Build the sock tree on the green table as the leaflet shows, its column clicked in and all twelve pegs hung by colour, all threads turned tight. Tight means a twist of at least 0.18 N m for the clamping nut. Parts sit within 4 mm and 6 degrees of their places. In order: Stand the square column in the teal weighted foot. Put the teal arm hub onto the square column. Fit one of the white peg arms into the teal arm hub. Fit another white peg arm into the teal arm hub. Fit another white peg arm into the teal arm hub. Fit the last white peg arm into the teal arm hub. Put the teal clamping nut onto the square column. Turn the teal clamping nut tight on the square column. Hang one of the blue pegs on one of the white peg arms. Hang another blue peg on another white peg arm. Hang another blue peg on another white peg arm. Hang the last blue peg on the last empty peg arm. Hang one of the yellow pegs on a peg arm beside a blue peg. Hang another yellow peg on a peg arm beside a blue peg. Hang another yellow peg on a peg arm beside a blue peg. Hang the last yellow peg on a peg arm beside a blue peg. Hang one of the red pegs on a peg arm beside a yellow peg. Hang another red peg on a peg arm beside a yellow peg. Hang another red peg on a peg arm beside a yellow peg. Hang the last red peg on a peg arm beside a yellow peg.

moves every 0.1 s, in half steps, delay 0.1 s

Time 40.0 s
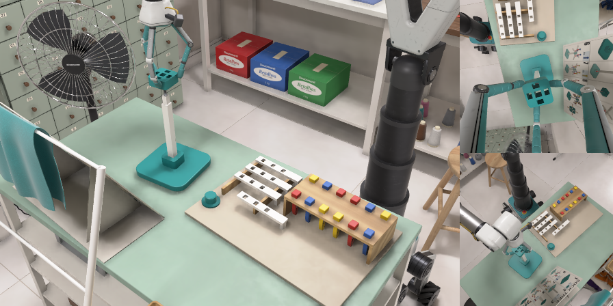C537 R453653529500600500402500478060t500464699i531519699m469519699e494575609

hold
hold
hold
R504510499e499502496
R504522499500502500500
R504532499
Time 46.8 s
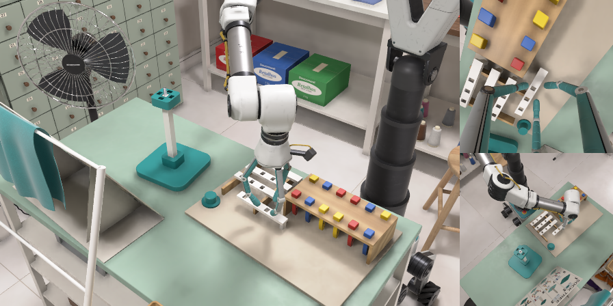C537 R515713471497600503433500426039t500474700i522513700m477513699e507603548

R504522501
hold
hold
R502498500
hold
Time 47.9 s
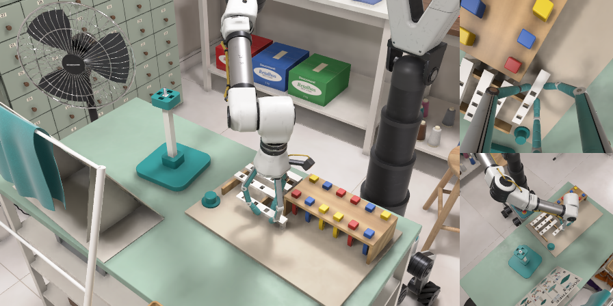C537 R515717471497600503434500425031t500481701i520512700m481513700e508605548

Rt500515496i491493497m508491498
Rt500516495i491490496m510489497
Rt500518494i491488496m510487496
Rt500519493i491485495m511485495
hold
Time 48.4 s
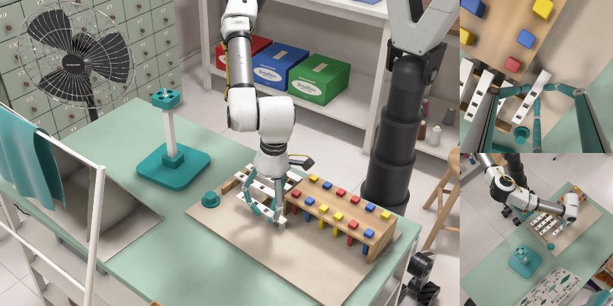C537 R515717471497600503434500425027t500483700i517513700m482512700e508605548

hold
R504472501
R504444503500502500500
R499404508500506500500
R491378519500514500500
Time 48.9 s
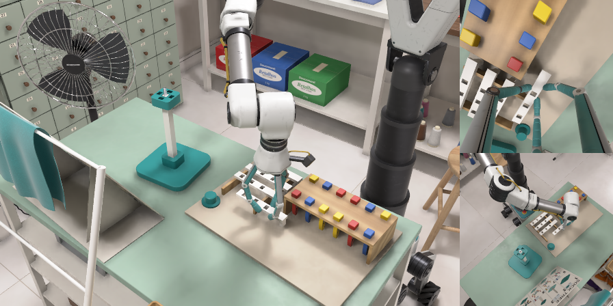C537 R515711471497600503433500426027t500483700i517512700m482512700e506601550

R470368544500528500500
R450370569500540498500e457420586
R429386594500552498500e453426608
R417400610498560498500e455434620
R411410619498566498500
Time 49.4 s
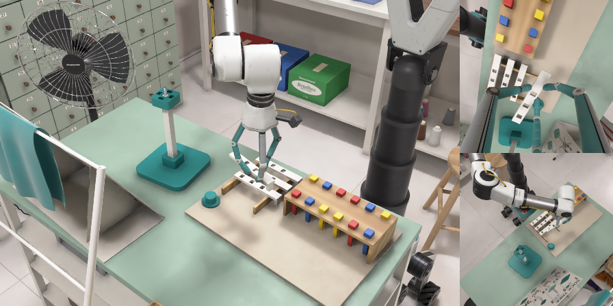C537 R505688484498600503416499445027t500483700i517512700m482512700e498586566

R408414622498570498500
R408416622500572498500
R408418622500574498500
R406418622500574500500
R408418622498572500500e497472627
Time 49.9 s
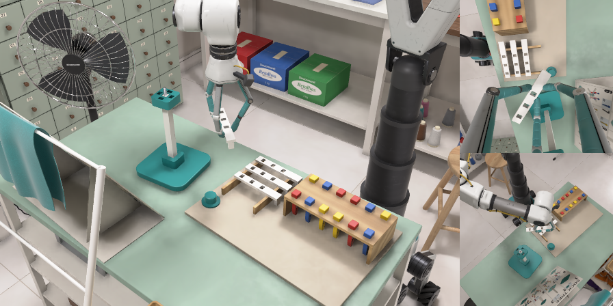C537 R487672507500600502400500490027t500483700i517512700m482512700e493578592

R408416622498572500500e503474624
R408416622498568500500e509478617
R408416622500566500500e512484608
R411422621500560500500e516488600
R419438608500552502500
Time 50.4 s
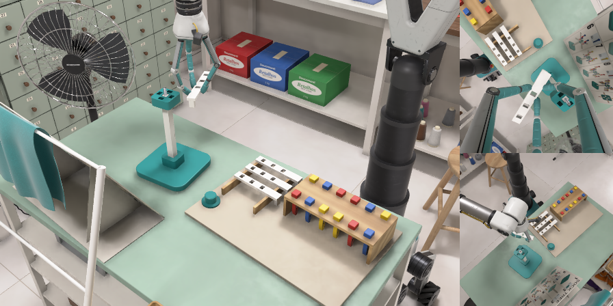C537 R468657531501600500406501535027t500483700i517512700m482512700e495573615

R434460592500540502500
R457490562502526502500
R476512533502514500500
R492520511
R500518502
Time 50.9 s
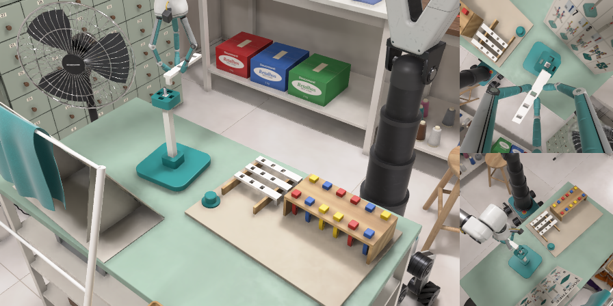C537 R459655543500600500414500552027t500483700i517512700m482512700e496574624

hold
hold
hold
hold
R506504499502500500500
R508510499506500501500
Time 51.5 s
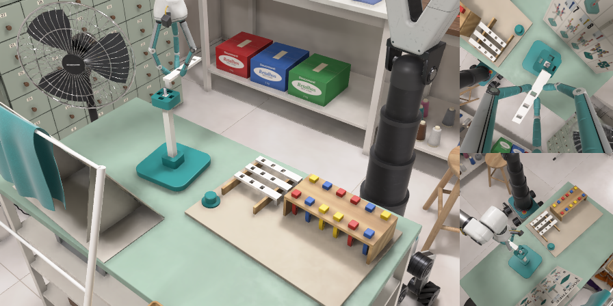C537 R459656543500600500414500552027t500483700i517512700m482512700e496575624

R508514499
R506514499
R504512499
R502508498
hold
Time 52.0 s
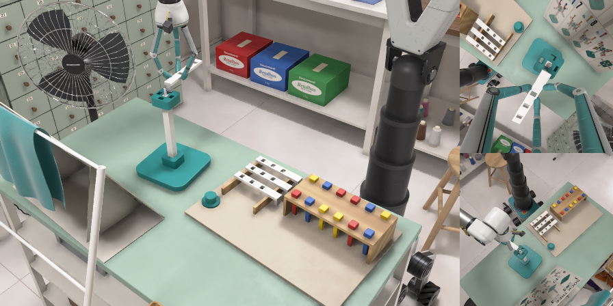C537 R459659543500600503414499552027t500483700i517512699m482512700e496575622

R503502496
hold
R502500498
hold
R504498501
hold
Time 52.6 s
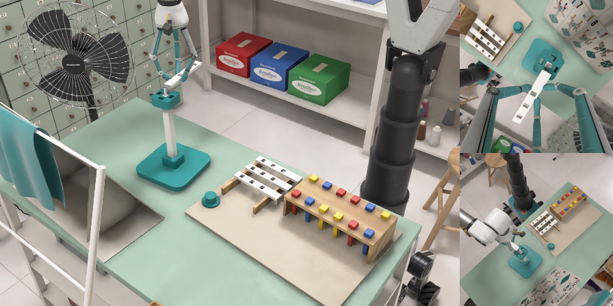C537 R459660543500600502414499552027t500483700i517512699m482512700e496576622

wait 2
R504502499
R504508499
R504514501
R504516501
R504514501
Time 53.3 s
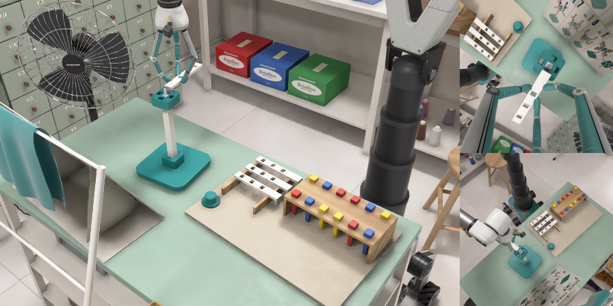C537 R459662543500600502414499552027t500483700i517512699m482512700e495576622

R504512501
R504508499
hold
hold
hold
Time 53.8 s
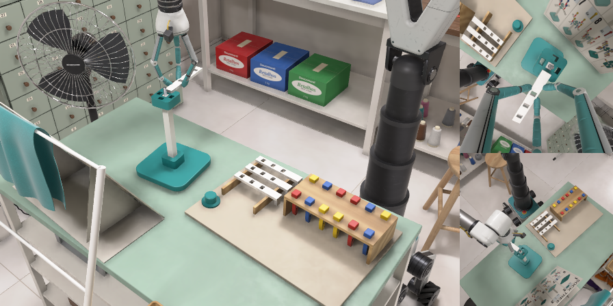C537 R459664543500600502414499552027t500483700i517512699m482512700e495577622

Rt500502499i500498500m500498499
R502496500t500501500i500499500m500499500
Rt500500499i501500500m499500500
Rt500500499i501500500m499500500
R502496500t500499500i501501500m499501500
R502496500t500499500i502501500m498501500
R502494502t500494500i505502500m495502500
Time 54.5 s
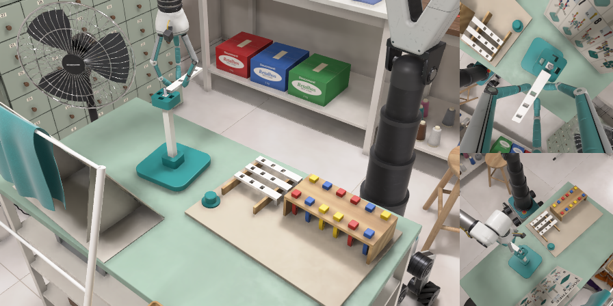C537 R459664543500600502414499552032t500479700i519513700m480513701e495577622

R502490502t500493500i506502500
R502468502t500495500i503500500m498500499
R511448498500496500500i500499500m500499499
R544458481500482500500e504482501
R583486463500462500500i499499500e501490494
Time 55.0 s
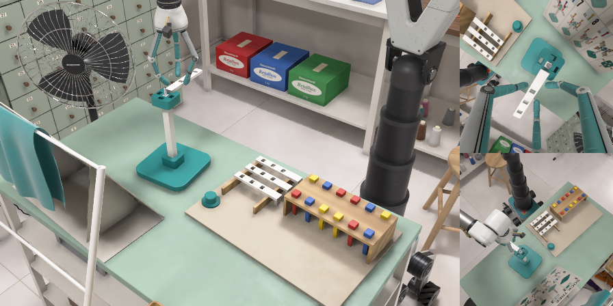C537 R459659543500600502414499551042t500473700i523514700m477514700e496575622

R616528447500444500500t500501500e497498483
R632560439500432500500e492510472
R639580436498424500500e490516464
R642588437498418498500
R642590437498414498500
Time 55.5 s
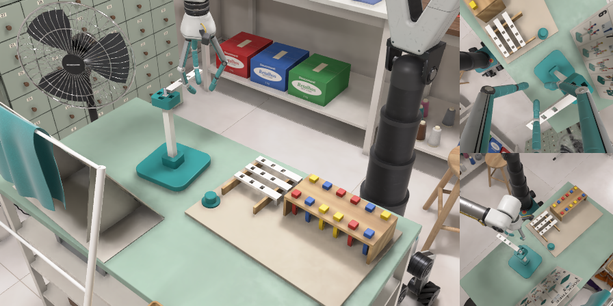C537 R480667533499600502401498515040t500474700i523514700m477514700e494576616

R644590437498414498500
R643590435498414498500
R643590435498416498500e491532409
R642592437498418498500e495536400
R638594440498424498500e500540394
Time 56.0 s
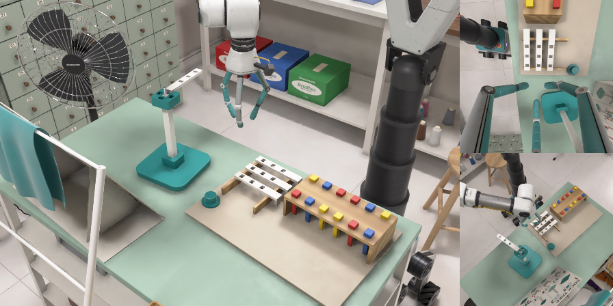C537 R507685520499600501409499459040t500474700i523514700m477514700e492581598

R616598451498434498500e504548401
R586602462498448498500
R552592478498466500500
R526574490
R511546498
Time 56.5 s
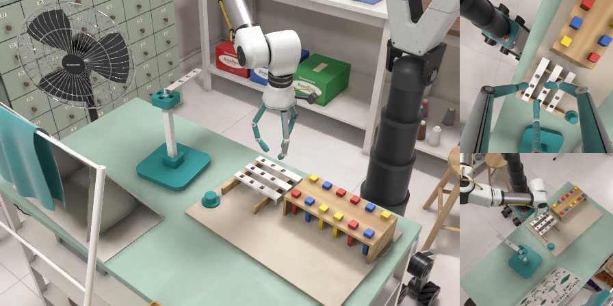C537 R525704512500600501431500428040t500474700i523514700m477514700e493590582

R504524501
hold
hold
hold
hold
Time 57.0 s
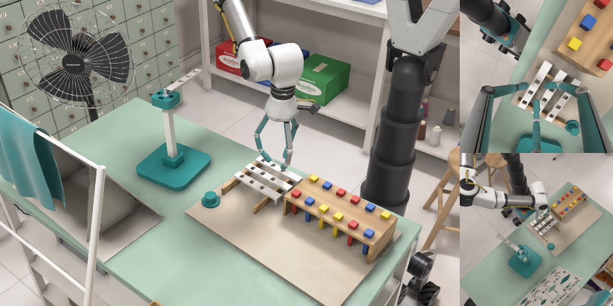C537 R525708512500600500432500427040t500474700i523514700m477514700e493592582

R502526498
R501550496
R502556498
R502542498500500500500
R504522501
hold
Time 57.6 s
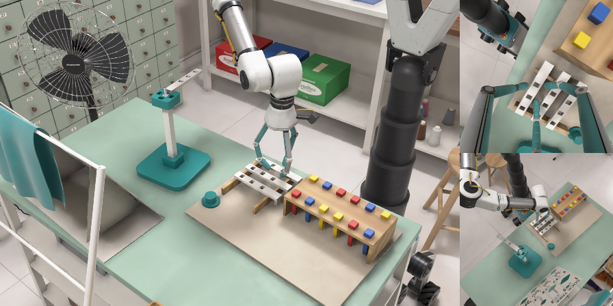C537 R525716511500600500432500427040t500474700i523514700m477514700e494597580

hold
hold
hold
Rt500511500i494496500m506496500
hold
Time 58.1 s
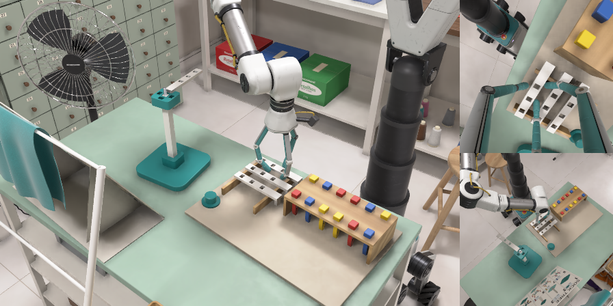C537 R525717511500600500432500427037t500476700i522513700m478513700e494597580

hold
Rt500508498i496497499m505496499
Rt500511497i494495498m507494499
Rt500514495i493493497m508492497
Rt500516495i491490497m509490497
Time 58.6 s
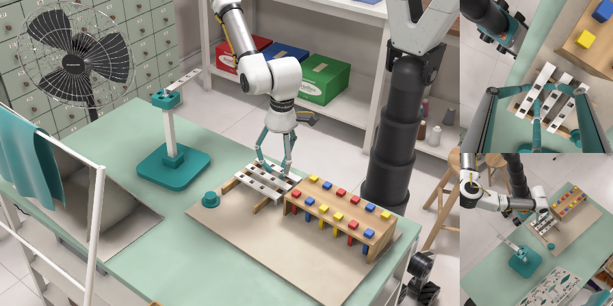C537 R525717511500600500432500427029t500482700i518513700m482512700e494597580

Rt500518494i491488496m510488496
Rt500519493i490485495m510486495
hold
hold
hold
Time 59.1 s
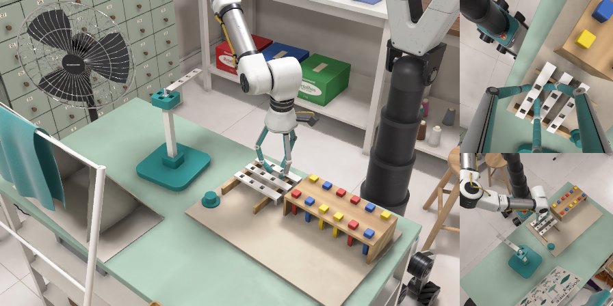C537 R525717511500600500432500427027t500483700i518512700m483512700e494597580

R504472501
R502444502500504500500
R487416504500524500500e494452534
R469402505500550500500e495446544
R450402506500574500500e493448554
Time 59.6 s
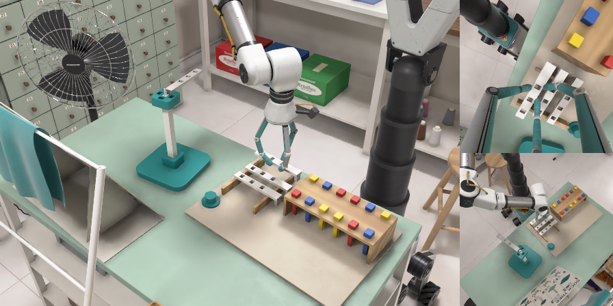C537 R524707512500600500425500434027t500483700i518512700m483512700e493592583

R440410508500592498500e494456558
R436418509500600498500
R433424511500604500500
R436428509502604500500
R438430508502604500500
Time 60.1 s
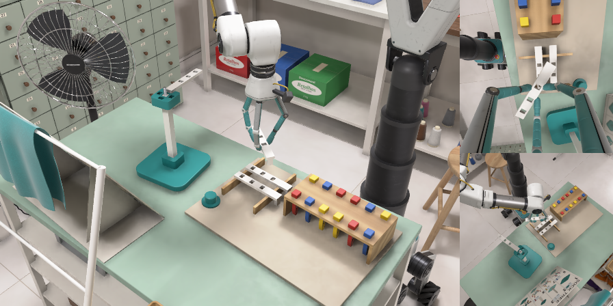C537 R511691514500600500400500491027t500483700i518512700m483512700e492584593

R440432508502604500500e502470537
R442434508500604500500e503472531
R444434509500604502500e504468535
R444434509500606502500e505470531
R444434509500606500500
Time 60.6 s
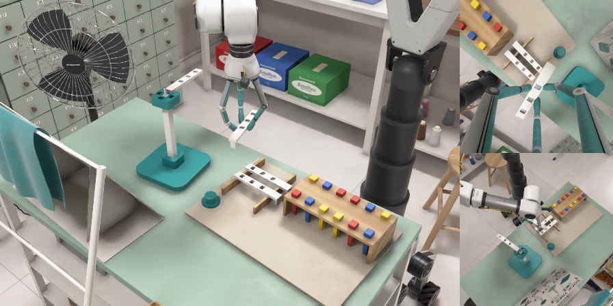C537 R499679515500600500418500557027t500483700i518512700m483512700e493578599

R442434508500606500500
R442434508500604500500
R440432508500604500500
R440432508502604500500e508470515
R438428508500606500500
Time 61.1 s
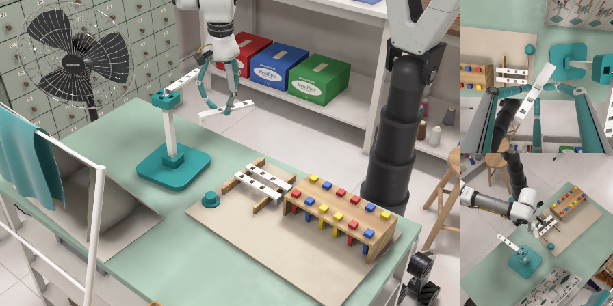C537 R487667517501600499474501597027t500483700i518512700m483512700e494573604

R434426509502606500500
R432424509500604502500
R431432511500594502500
R434446509500582502500
R452478508500556500500
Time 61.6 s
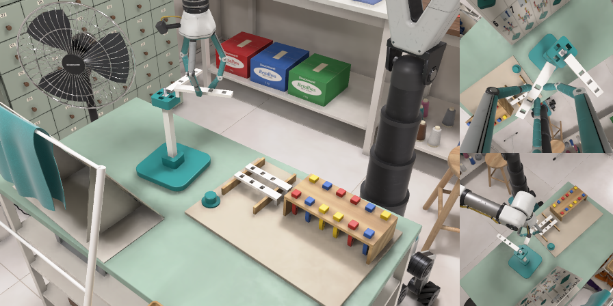C537 R474654519500600499539501592027t500483700i518512700m483512700e495568605

R473504504
R491518503
R500516500
hold
hold
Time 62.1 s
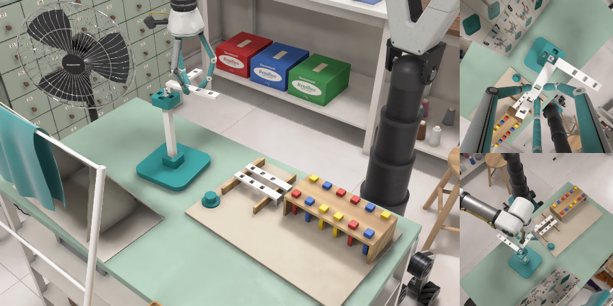C537 R470656519500600499551500586027t500483700i518512700m483512700e495569604

hold
hold
R506506499500502500500
R507514497e498506498
R507518497e498506498
R505516497e498506498
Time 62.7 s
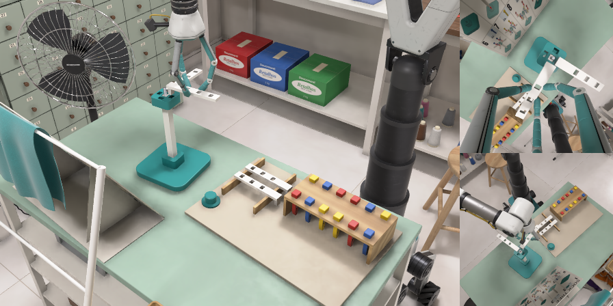C537 R470658519500600499552500585027t500483700i518512700m483512700e495569604

R502510498e498508500
R502506500e498508502
R500502502e499506504
R502502502e499504504
hold
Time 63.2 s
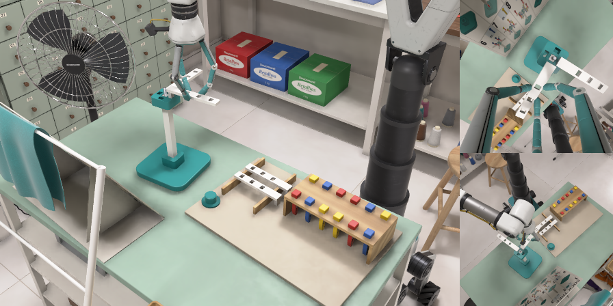C537 R470660519500600499552500585027t500483700i518512700m483512700e495570604

R504500501
hold
hold
R504504499
R504508499
R504514499
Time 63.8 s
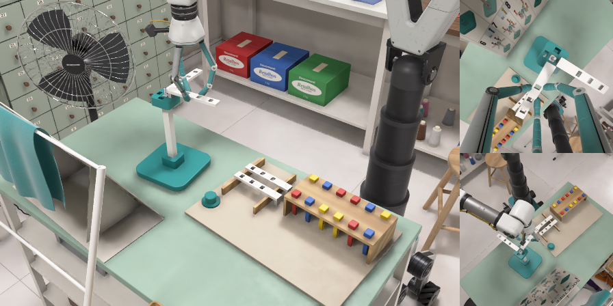C537 R470661519500600499552500585027t500483700i518512700m483512700e495570604

R502514498
R502514498
R502512498
R504508501
R504504501
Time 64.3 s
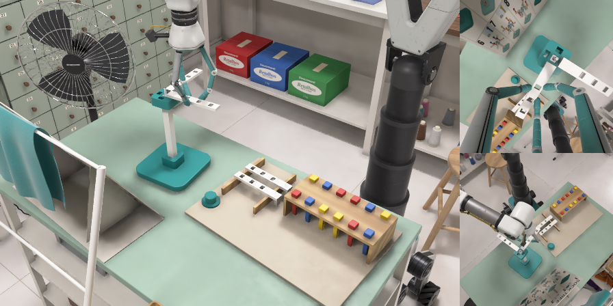C537 R470664519500600499552500585027t500483700i518512700m483512700e494572603

hold
hold
hold
Rt500501500i500499500m500499500
Rt500500501i500500501m500500501
R504496501t500499500i501500500m499500500
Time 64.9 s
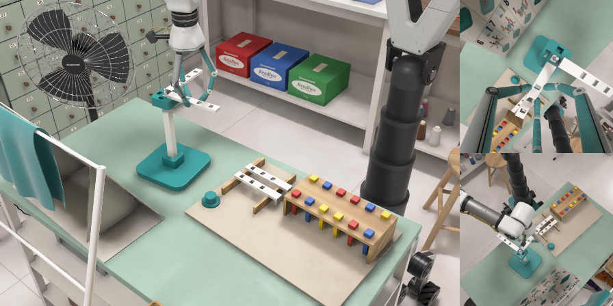C537 R470664519500600499552500585030t500481700i518513700m482513700e494572603

Rt500500499i501500499m499500499
Rt500499499i502500499m499500499
R506496501t500498500i503501500m498501500
R506494503t500493500i506502500m495502500
R508490503m495501500
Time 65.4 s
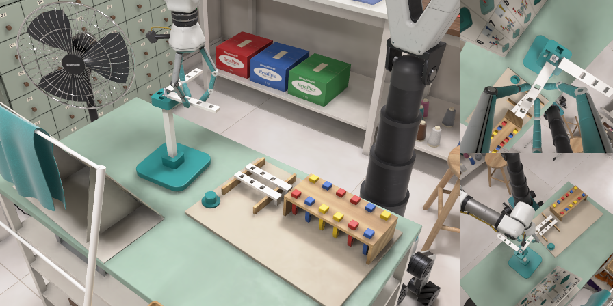C537 R470664519500600499552500585036t500477700i522514700m479514700e494572603

R510470500t500496500i502500500m498499500
R521452493500502500500i499498500
R558450471500506500500
R598464448500508500500i499499500
R632494429500512500500e507476444
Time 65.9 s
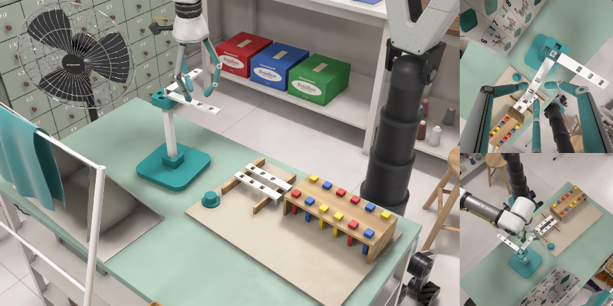C537 R476657516500600499554501584040t500473700i523513699m477513700e495568603

R645522421500514500500e508482428
R643554423502516500500
R632582429502518500500
R614612440500518500500
R593634451500518500500
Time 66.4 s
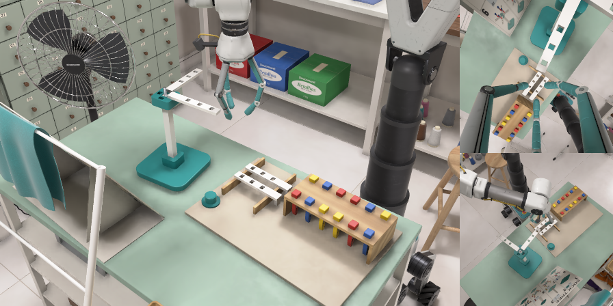C537 R501668502499600500562500578040t500473700i523513699m477513700e497567586

R571652465498514498500
R551658476498512498500
R533652485e493598456
R522636491e493596468
R513610496
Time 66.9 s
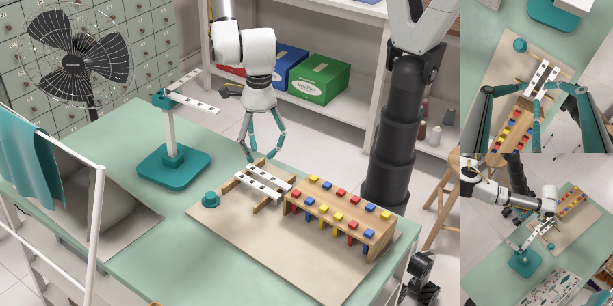C537 R511697497501600501568499573040t500473700i523513699m477513700e496583574

R509582497
R506552501500500502500
hold
hold
hold
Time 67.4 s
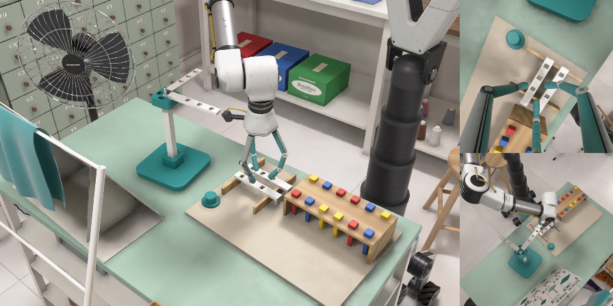C537 R512708497500600500568500573040t500473700i523513699m477513700e496590572

hold
R504528501
R506552501
R506558503
R502544500
R502522498
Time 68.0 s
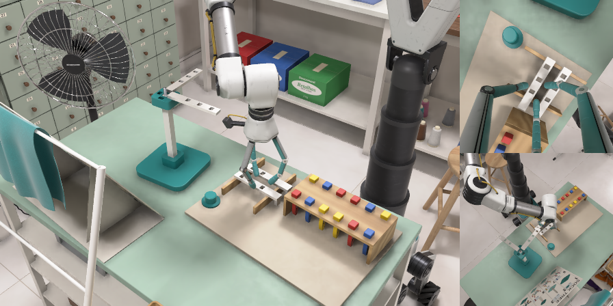C537 R512715497500600500568499573040t500473700i523513699m477513700e496594570

hold
hold
hold
hold
Rt500511500i494497500m506497500
hold
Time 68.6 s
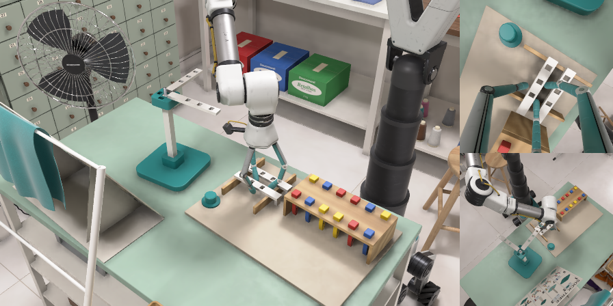C537 R512717497500600500568500573040t500474700i523513699m477513700e497595570

hold
Rt500508499i496497500m503497499
Rt500511497i494494499m505494498
Rt500514496i493492498m506492497
Rt500516494i492489497m507490496
Rt500518494i491487497m508488496
Rt500520493i491485495m509486495
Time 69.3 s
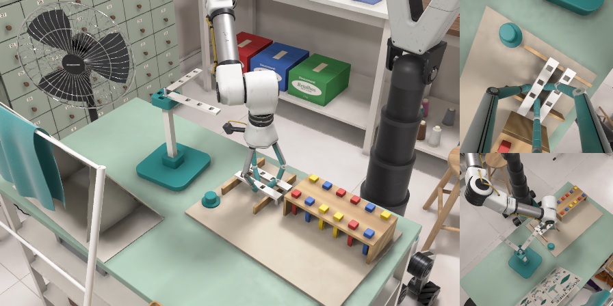C537 R512717497500600500568500573028t500483700i518512700m482512700e497595570

hold
hold
R502470500
R502440500
R500402500
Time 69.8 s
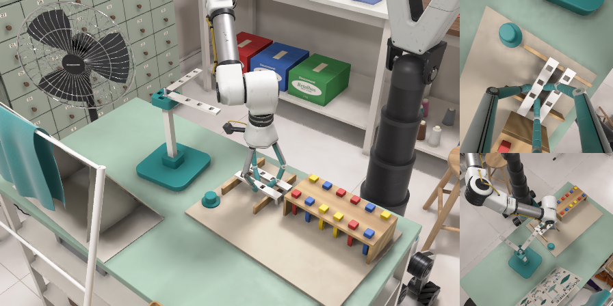C537 R512716497500600500568500573027t500483700i517512700m482512699e496594570

R500374502e494430535
R493350505e497414542
R486334510
R475328518500498500500
R463326524500496500500
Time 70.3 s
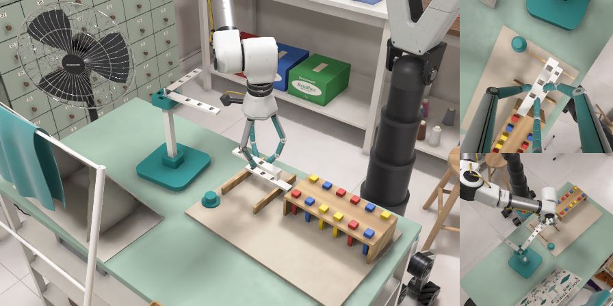C537 R510690497500600500568500573027t500483700i517512700m482512699e496578578

R448332534500494500500
R432340541502492500500
R414354552500490500500
R398372562500490502500e502464584
R381394571500490502500e502476584
